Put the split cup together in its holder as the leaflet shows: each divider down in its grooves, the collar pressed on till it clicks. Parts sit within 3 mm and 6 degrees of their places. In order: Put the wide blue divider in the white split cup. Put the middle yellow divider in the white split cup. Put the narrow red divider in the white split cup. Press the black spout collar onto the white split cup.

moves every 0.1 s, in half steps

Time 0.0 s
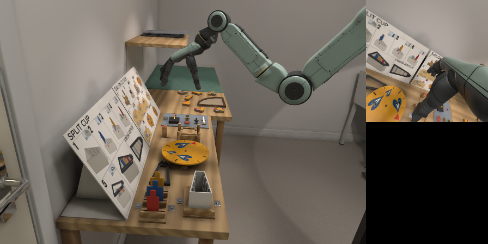C522 R501560497500600500403500525115t519487648i527625649m505626650r484626645e596549462

hold
Rm500498500
Ri497500500m500477498r500488501
Ri495500500m501448482r500451492
Ri493500499m502436455r502430465
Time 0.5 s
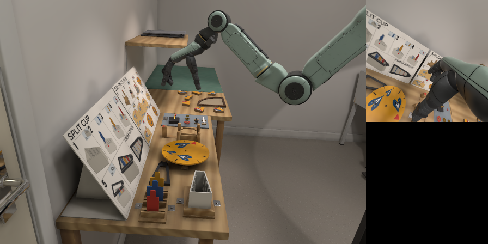C522 R501560497500600500403500525099t519487648i523624649m506585640r483592643e596549462

Rm502454450r503441438
Rm502480465r504473445
Rr501494470
Rm500498492r500500491
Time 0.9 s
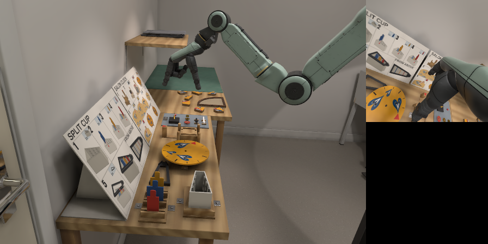C522 R501560497500600500403500525081t520487647i520621650m508553595r487548581e596549462

Ri500501500m500500494
R498504489501494501500t500503501i500497500
R495512472503484503500t500507501i500494500
R492524447504472507500t500510501i500491500
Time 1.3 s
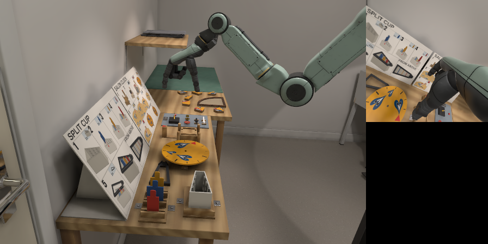C522 R500562492498600501401498516073t520492649i520616650m508553590r487549580e597550461

R489532426507462510500t500511500i500490500
R488540413507456510500t500510500i500490500
R487542409505452512500t500510500i500489500
R485544407507450513500t500511500i500489500
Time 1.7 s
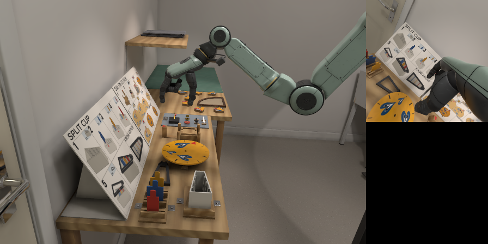C522 R497570473489599505402490482053t520505649i520602650m508553590r487549580e603554455

R485544407507450513500t500511500i500489500
R487542409507450513500t500511500i500490500
R487544406505450512500t500510500i500490500
R485544407505450512500t500510500i500489500
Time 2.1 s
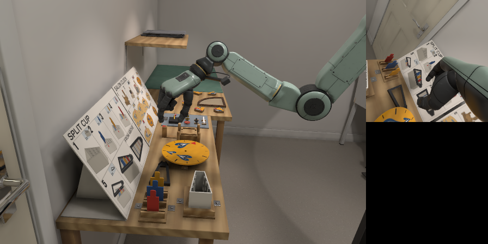C522 R493580453478598504417484446033t520519649i520589650m508553590r487549580e606557449

R485544407507450513500t500510500i500489500
R485544407507448513500t500510500i501489500
R487544409505448512500t500510500i500495500
R485542410505450512500t500510500i500496500
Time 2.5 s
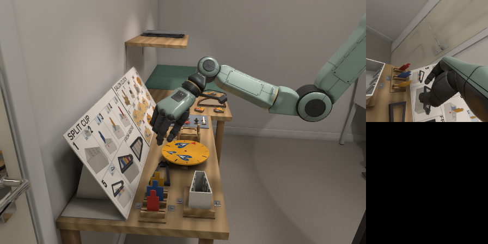C522 R490589433469595499445482418016t520531649i521578650m508553590r487549580e604556446

R484542409507450513500t500508498i501489497m500500498r500500499
R485544413507452513500t500499500i500498500m500499500r500499500
R486544420507456510500t500501500m500500501
R490544439504466507500t500506499i500497499m500500499r500500499
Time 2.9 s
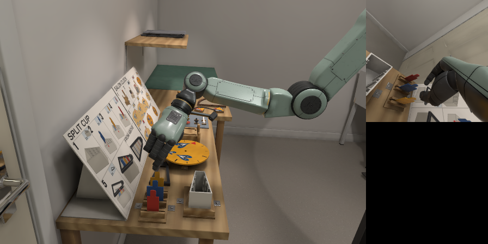C522 R487599414463592493478484404010t520534649i521575650m508552590r487548580e597552442

R493542460501478504500t502519495i503483494m500500496r500500497
R496540481500488503500t500500501i500502500m500500501r500501500
R499534496t499494502m500500502r500500501
R501528499r500500502
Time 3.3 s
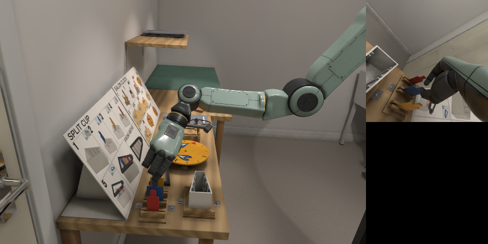C522 R486607410462592490486484402006t519538649i521574649m508552590r487548579e593550441

R501522499i499504501
R500516500t500499500
hold
hold
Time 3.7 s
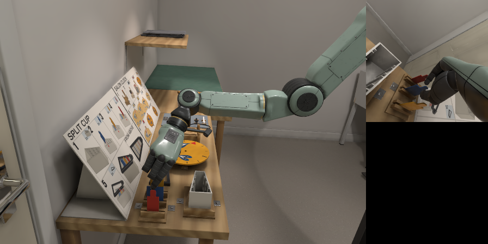C522 R486610410462592490485483402009t519536649i521576650m508552590r487548580e593550441

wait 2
Rt500502500i500499500
Rt500505500i500496500
Rt500505500
Rt500505500i500496500
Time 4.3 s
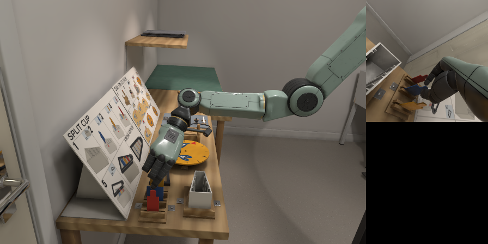C522 R486610410462592490485483402004t519540649i521573650m508552590r487548580e593550441

Rt500505500i500496500
Rt500504500i500496500
Rt500504500i501496500
Rt500505500i501496500
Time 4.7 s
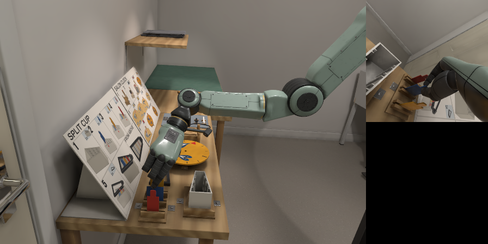C522 R486610410462592490485483402000t520545649i522568650m508552590r487548580e593550441

Ri501496500
Rt500504500i500495500
Rt500503499i500497499
Rt501506497i501494497m500500497r500500497
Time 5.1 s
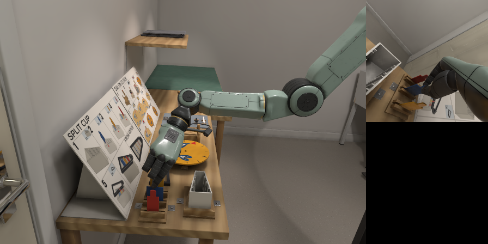C522 R486610410462592490485483402000t519547649i522566651m508552590r487548580e593550441

Rt502510496i502491496m500499496r500500496
Rt501510496
R500494500t501509497m500500496r500500496
R500474500m500500496
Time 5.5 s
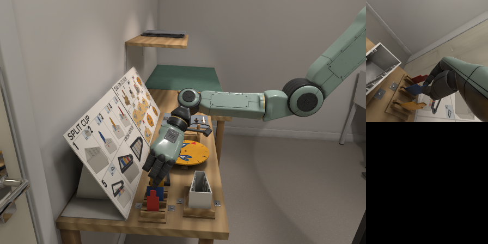C522 R486609410462592490485483402000t520549648i523566650m508552585r487548575e593550441

R500452500m500500496r500500497
R500432500m500500496r500501497
R508422500
R535430500m500500496r500501497
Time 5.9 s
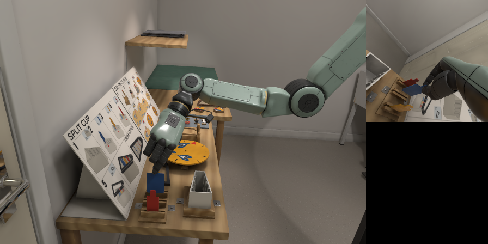C522 R486596410461592490485483402000t520549648i523566650m508552580r487549571e594551441

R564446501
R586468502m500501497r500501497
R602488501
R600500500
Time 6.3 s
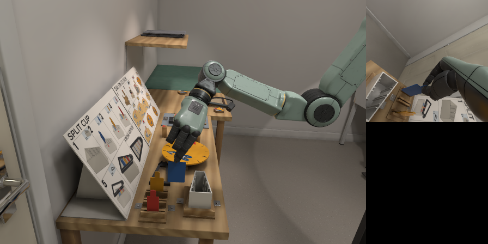C522 R501588410461592490485484402000t520549648i523566650m508553577r487550568e609559440

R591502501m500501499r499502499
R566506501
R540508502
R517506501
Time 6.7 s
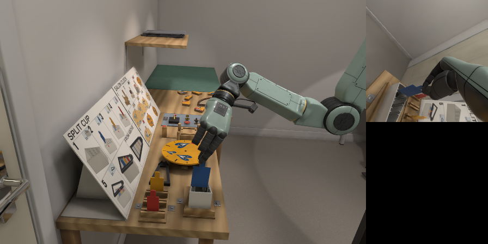C522 R519588411461592490485483402000t520551647i523563649m508554576r486552567e623563439

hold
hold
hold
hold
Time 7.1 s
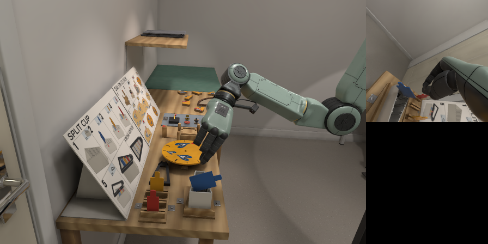C522 R520589411462592490485483402000t519550648i523564649m508554576r486552567e623563439

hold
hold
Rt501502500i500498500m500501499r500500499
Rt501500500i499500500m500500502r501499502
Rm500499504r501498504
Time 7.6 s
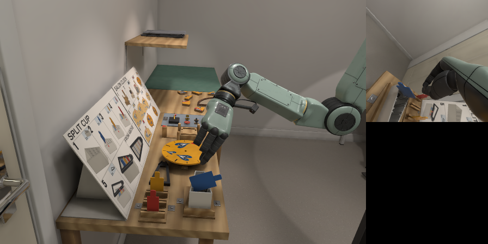C522 R520589411462592490485483402000t519549648i522565650m508554576r486552567e623563439

R503502500498500504500i500499499m500498504
R511506500497502511500t501496500i500503500m500499506r500498505
R524510502496504520500t501490501i499508501m500500505r500499507
R532514503493506528500t500488501i498511501m500500504r500499507
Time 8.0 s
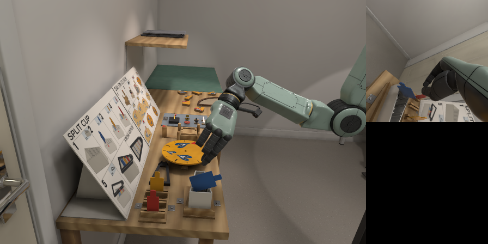C522 R522590411454588489486480403000t520545648i522568650m508553583r487549574e630565439

R537516504493506534500m500500503r500499506
R539518504493508537500m500500503
R538520503492508535500
R534526501493506534500m500500503
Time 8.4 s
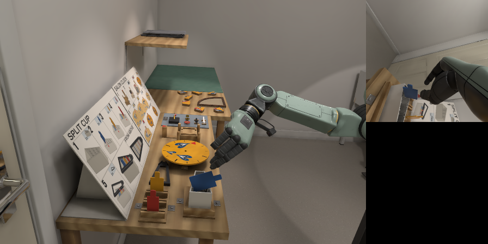C522 R529593411433573487487471405009t519537649i521576651m508553586r487548580e652566436

R527534500495506530500
R517540498495506518500m500500502
R510540496498502507500m500500502
R504534496500500503500
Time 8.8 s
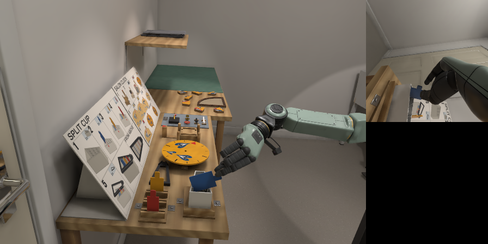C522 R533599411423562487488466407009t519536649i520577651m508553589r487548580e662565434

R500524497
R499512499
hold
hold
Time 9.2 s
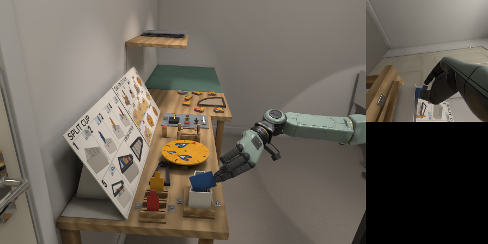C522 R533603411422561487488466407009t519536649i520577651m508553590r487548580e662565434

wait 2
Rt501504500i501496500
Rt501506500i501494500
Rt500506500i501494500
Rt500505500i501494500
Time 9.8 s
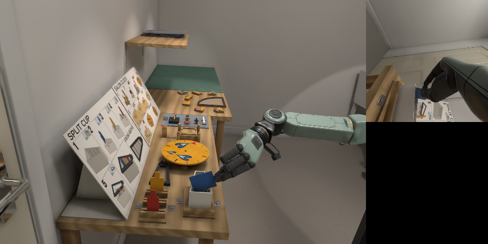C522 R533603411422562487488466407000t520542649i522571651m508553590r487548580e662565434

Rt500505500i501493500
Rt500505500i501493500
Rt500505500i501494500
Rt500502499i500496499
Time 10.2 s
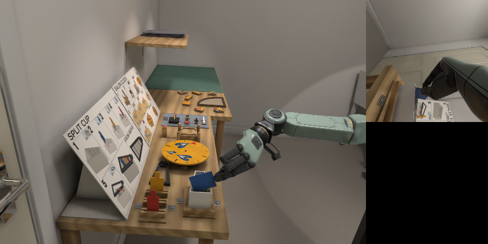C522 R533603411422562487488466407000t520546649i523565651m508553590r487548580e662565434

Rt500505498i500494498m500500499r500500499
Rt501508497i501490497m500499496r500500497
R500492500t501511496i502488496r500500496
R500474500i502489496m500500496r500500496
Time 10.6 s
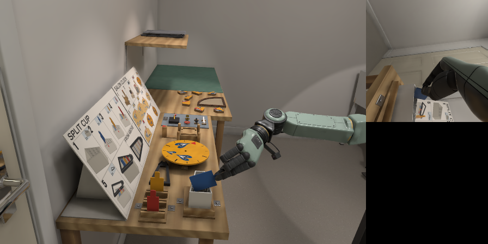C522 R533602411422562487488466407000t520547649i522563651m508552586r487548576e662565434

R499462499500500497500i502489496m500500496r500500496
R494462500500500492500m500500496r500500497
R489464500501498483500m500500496r500500497
R479462498501494469500m500500496r500501497
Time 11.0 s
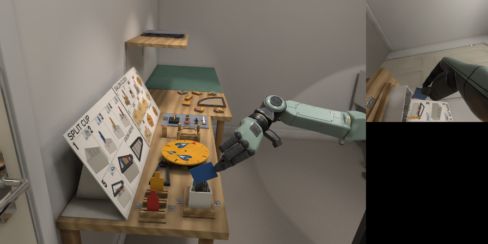C522 R532594410429569487486468406000t520547648i522563650m508552581r487548572e659566435

R470464500502494458500
R467472503502494452500m500500496r500501497
R469478502503494451500
R472484502503494451500
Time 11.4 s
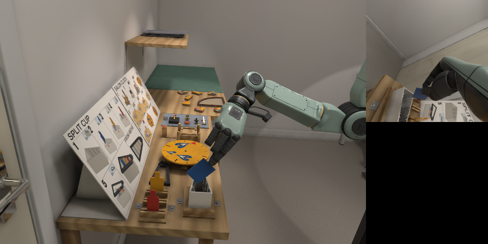C522 R526589411458590486480476405000t520547648i522563650m508552577r487549569e637566438

R473488500502494449500m500502499r500502498
R475492499502492449500
R473494500502492452500
R473498500502494452500
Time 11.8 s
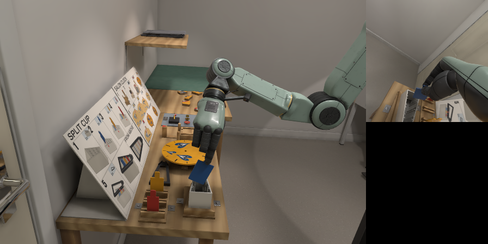C522 R522588411495599486478485404000t520547648i522563650m508554576r487551567e612560441

R475500499502494452500
R476500500502494455500
R480500499503496462500
R486502499502496476500
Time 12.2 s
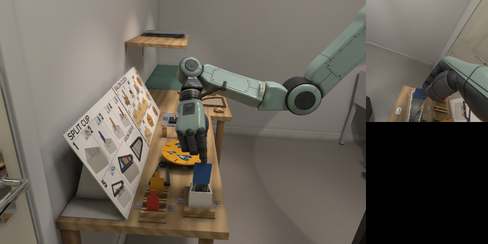C522 R519589411527596488479494402000t520547648i522563650m508554576r487551567e591549441

R494504500500498489500
hold
hold
hold
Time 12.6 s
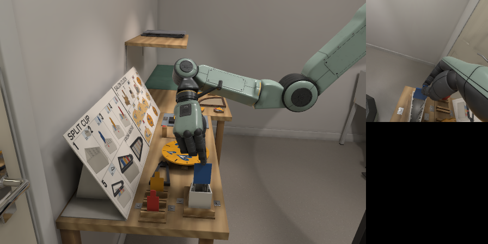C522 R518589411529595488479495402000t520547648i522563650m508554576r487551567e588547441

hold
hold
R499506501499504501500
R499512501497506503500
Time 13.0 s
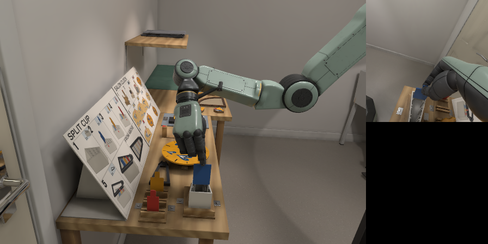C522 R518590411528595487477494403000t520547648i522563650m508554576r487551567e589547442

R500516500
R500518500500502503500
R500524500
R500530500
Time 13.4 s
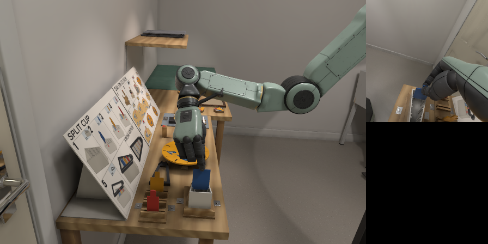C522 R518595411527595486476493403000t520547648i522563650m508554576r487551567e590549442

R500542500
R500552500
R500552500
R500546500
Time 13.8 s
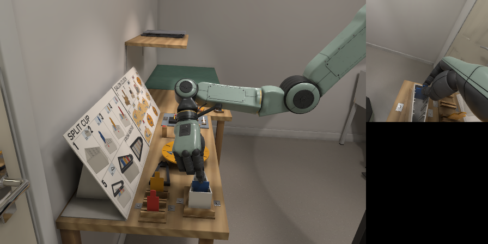C522 R518606411527595486476493403000t520547648i522563650m508554576r487551567e590548442

R501534501
R501522501
R500510500
hold
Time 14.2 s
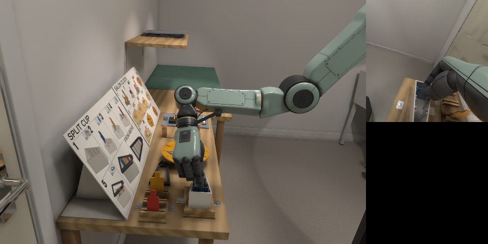C522 R518610411527595486476493403000t520547648i522563650m508554576r487551567e590548442

hold
R499500501t501508498i501492498
R500500503t500503499i500497499
R500502503t500499500i500500499
R501498504
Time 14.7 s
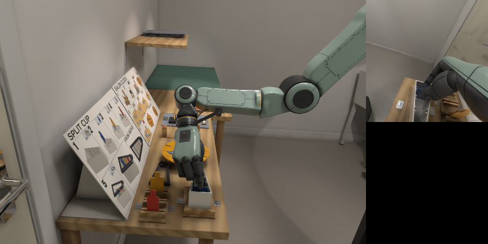C522 R518610411527595486476493403000t519546648i522565651m508554576r487551567e590548442

R500482503t500499500i500501500
R499464501t500499500
R499444501t500497500i500503500
R494436503500500503500t500493500i499508499m500499503r500499503
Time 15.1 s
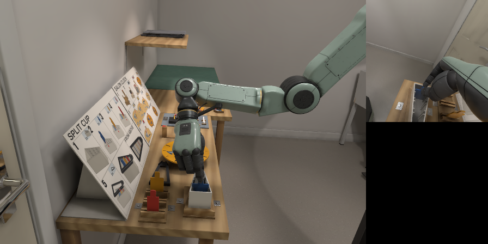C522 R518604411527595486476493403000t519545648i522566651m508554576r487551567e591549442

R477448508501500516500t500494500m500499504r500497507
R461468514502498526500t500497500i499505500m500499509r500497508
R451486518502498531500m500500506r500498507
R447496519503500535500m500501505r500500505
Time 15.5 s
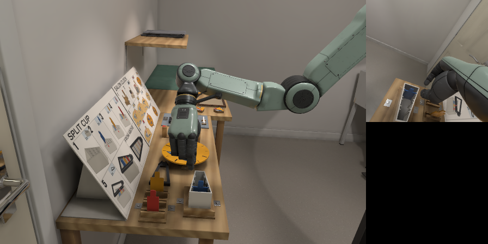C522 R509594414510599488478490403005t519539648i521574650m508553584r487548576e591549443

R447500519501500537500m500500503r500500504
R448500518501500537500m500500503
R448502518503500535500
R448504518503500535500m499500502
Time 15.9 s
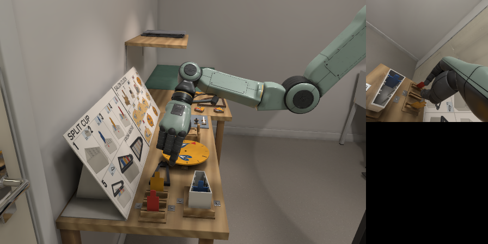C522 R497594418483598489482486403005t519539648i521573650m508553588r487548579e592549444

R450512516503498535500
R455522517503498533500m500499502
R473534512501500521500
R490546504
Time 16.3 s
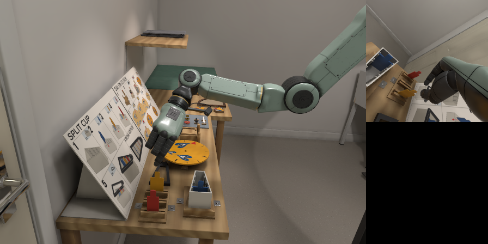C522 R487598421464593490486484402005t519539648i521573650m508552590r487548579e592550445

R499550499
R500546500501500501500
R500534500
R500522500
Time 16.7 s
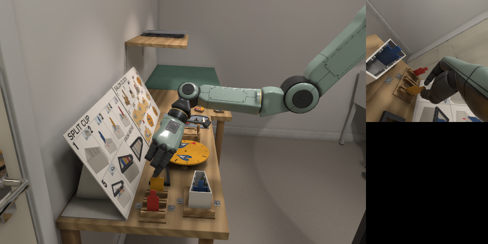C522 R486609422462592490486484402004t519539648i521573650m508552590r487548579e592549445

R500512500
hold
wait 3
Rt500503500i500497500
Rt500504500i500495500
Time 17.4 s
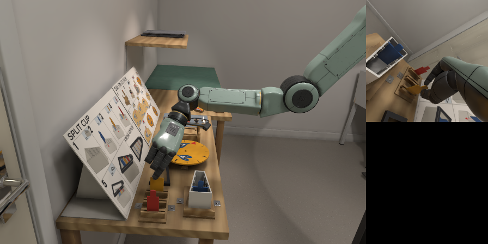C522 R486610422462592490486484402004t519540648i521573650m508552590r487548579e592549445

Rt500504500
Rt500504500i501495500
Rt500504500i501495500
Rt500504500i501495500
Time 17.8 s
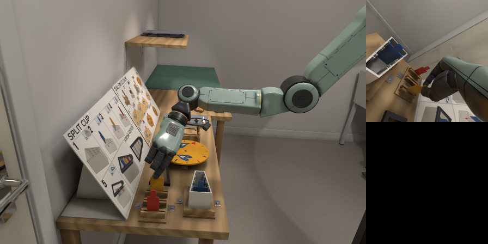C522 R486610422462592490486484402000t519545649i522567651m508552590r487548579e592549445

Rt500504500i500495500
Rt500501499i500497499
Rt501505498i501494497m500500498r500500499
Rt501509497i501491496m500499496r500500496
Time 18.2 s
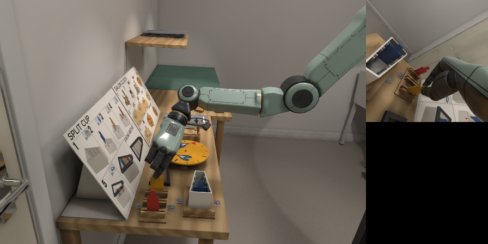C522 R486610422462592490486484402000t519546648i522564650m508552590r487548579e592549445

R500488500t501510497
R500464500i501491497m500500496r500500496
R501442499m500500496r500500497
R500426500m500500496r500500497
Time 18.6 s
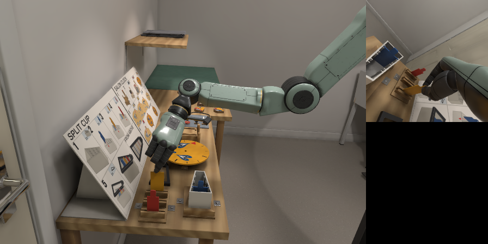C522 R486603421461592490486484402000t519547648i522564650m508552584r487548574e593550445

R517424498m500500496r500501497
R547436495m500500496r500501497
R574456492
R592478488m500500497r500501497
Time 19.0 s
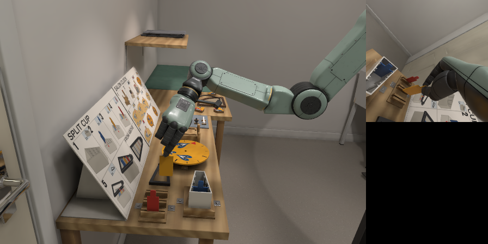C522 R495589421461592491486484402000t519547648i522564650m508552579r487549571e601555444

R601494486
R597502487m500501498r500501498
R581504490
R554508494m500502498r500502499
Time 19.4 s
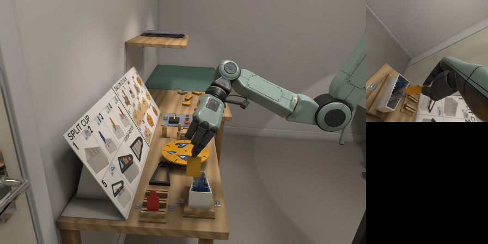C522 R516588418461592491486484402000t519547648i522564650m508553577r487550568e619562441

R530508497
R511506498
hold
hold
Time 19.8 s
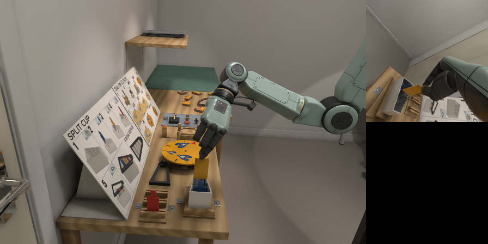C522 R519589418461592490486484402000t519547648i522564650m508554576r487552567e623563441

hold
hold
R503508500
R503516500501502499500
R501522499
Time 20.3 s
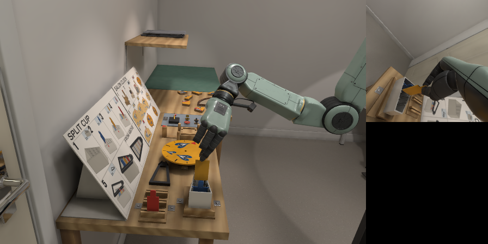C522 R520591418462592491485484402000t519547648i522564650m508554576r487552567e623563441

R500524500
R500536500
R500550500
R500558500500500503500
